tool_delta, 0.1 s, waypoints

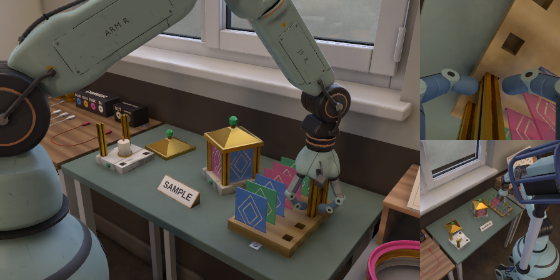R 227 500 754, -1 100 0, -76 0 65, 29, tips 0 -23 132, 20 11 132, -20 11 132. Base. Camera 547, 0 41 91, 100 1 0

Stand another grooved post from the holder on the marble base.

R499500508500499498499i499500500m500500500 B500500500
